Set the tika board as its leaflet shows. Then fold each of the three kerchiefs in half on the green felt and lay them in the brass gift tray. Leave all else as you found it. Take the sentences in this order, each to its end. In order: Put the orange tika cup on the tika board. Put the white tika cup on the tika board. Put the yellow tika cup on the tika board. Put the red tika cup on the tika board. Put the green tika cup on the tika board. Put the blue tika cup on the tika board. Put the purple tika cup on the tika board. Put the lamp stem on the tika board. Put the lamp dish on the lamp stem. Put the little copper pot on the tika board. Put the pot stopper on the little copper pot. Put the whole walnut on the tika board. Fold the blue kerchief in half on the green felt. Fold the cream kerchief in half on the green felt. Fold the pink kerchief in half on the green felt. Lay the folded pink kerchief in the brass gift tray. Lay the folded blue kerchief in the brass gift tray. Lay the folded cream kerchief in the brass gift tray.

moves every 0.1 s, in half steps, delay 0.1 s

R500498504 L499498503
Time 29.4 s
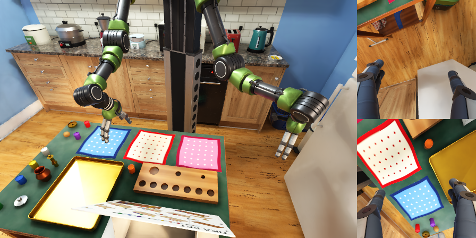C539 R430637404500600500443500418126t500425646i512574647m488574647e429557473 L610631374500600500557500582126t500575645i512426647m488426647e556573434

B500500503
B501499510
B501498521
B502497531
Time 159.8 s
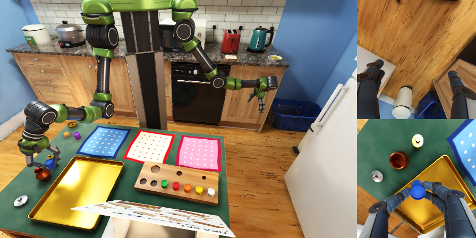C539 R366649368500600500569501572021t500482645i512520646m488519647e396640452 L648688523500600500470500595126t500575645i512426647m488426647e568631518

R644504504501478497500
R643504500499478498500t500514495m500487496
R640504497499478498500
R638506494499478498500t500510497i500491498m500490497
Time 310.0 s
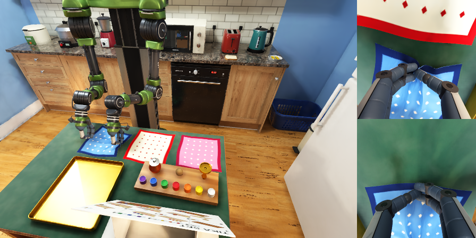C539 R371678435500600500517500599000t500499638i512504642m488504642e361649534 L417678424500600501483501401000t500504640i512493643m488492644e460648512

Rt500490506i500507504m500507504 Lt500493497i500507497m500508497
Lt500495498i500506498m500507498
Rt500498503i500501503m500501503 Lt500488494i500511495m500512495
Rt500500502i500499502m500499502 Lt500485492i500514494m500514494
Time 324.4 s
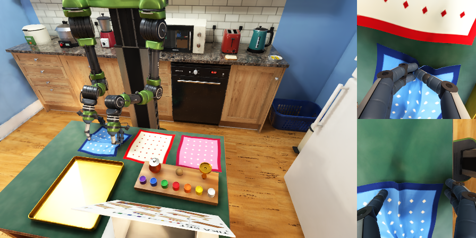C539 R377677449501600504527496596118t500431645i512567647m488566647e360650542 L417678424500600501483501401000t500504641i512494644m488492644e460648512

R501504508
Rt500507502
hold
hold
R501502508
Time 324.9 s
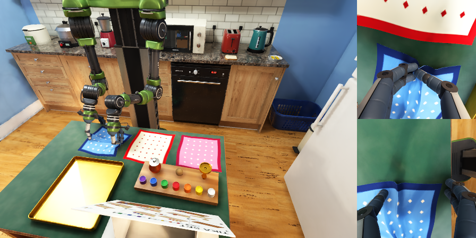C539 R377677449501600504527496596117t500432645i512567647m488566647e360650542 L417678424500600501483501401000t500504641i512494644m488492644e460648512

R502502512
R505502515
R505502515t500506501
R505502515
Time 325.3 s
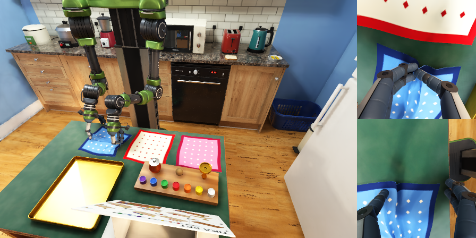C539 R378677450501600504527496596116t500433646i512567647m488566647e360650543 L417678424500600501483501401000t500504641i512494644m488492644e460648512

R503502516
R503502516t500504501
R503504516
R503504516t500503501
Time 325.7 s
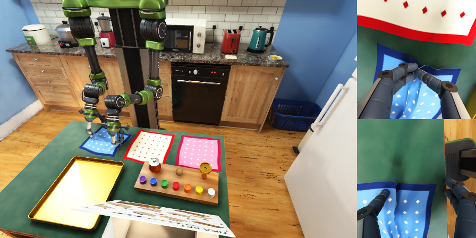C539 R378677452501600504527496596114t500435646i512567647m488566647e360650545 L417678424500600501483501401000t500504641i512494644m488492644e460648512

R504504513t500502501
R504502513
Rt500504500i500497499m500497499
R501500504t500504501i500498500m500499500
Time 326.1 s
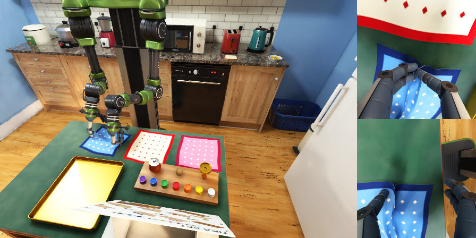C539 R379677454501600504527496596116t500433646i512566647m488566647e359650546 L417678424500600501483501401000t500504641i512494644m488492644e460648512

R500500498t500511502i500494501m500494501
R497496494t500521502i500486502m500486502
R497496492t500523502i500485502m500484502
R497494492t500528500i500480501m500480501
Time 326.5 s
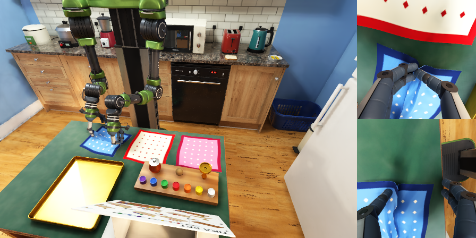C539 R379677453501600504527496596094t500445647i512556648m488556648e359650546 L417678424500600501483501401000t500504641i512494644m488492644e460648512

R499494494t500521498i500485499m500485499
R499496494t500488498i500506498m500506498
R499496492t500486498i500505498m500506498
R498498490t500484499i500509499m500510499
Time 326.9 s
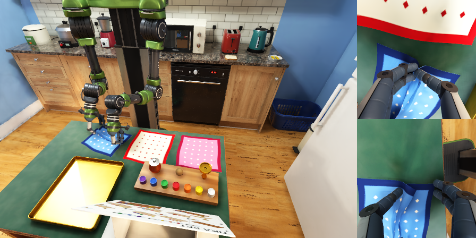C539 R378676452501600505527495596072t500457647i512546648m488546648e360650544 L417678424500600501483501401000t500504641i512494644m488492644e460648512

R498498490t500497499i500501499m500501499
R497500492
R497500492t500504500i500496500m500497500
R497500492t500504500i500498500
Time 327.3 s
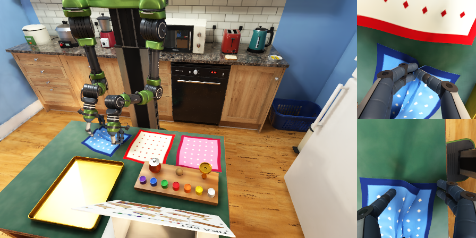C539 R378676451501600505527495596083t500449645i512549647m488549647e360650542 L417678424500600501483501401000t500504641i512494644m488492644e460648512

R499500492t500511500i500493500m500493500
R499500492t500504500i500496500m500496500
R499500494t500506500i500495500m500495500
R499498492t500514498i500488499m500489499
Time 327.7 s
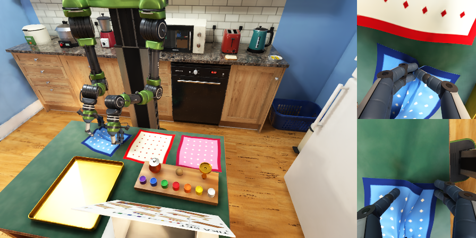C539 R377676449501600505527495596070t500457645i512544647m488544647e360650541 L417678424500600501483501401000t500504641i512494644m488492644e460648512

R499498492t500504500i500495500m500495500
R499498492t500502500m500498500
R499500492t500498501i500498500m500497500
R497500492t500504500i500497500m500497500
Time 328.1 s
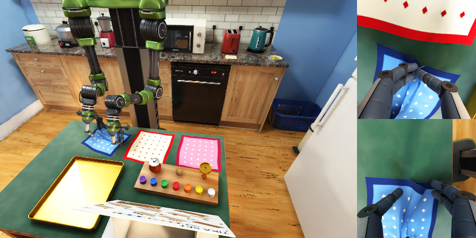C539 R377676448501600505527495596058t500463645i512538647m488538647e361650540 L417678424500600501483501401000t500504641i512494644m488492644e460648512

R497500492t500503500
R497500492t500504500i500497500m500497500
R499500494t500510498i500492499m500491499
R499500494t500503500i500495500m500495500
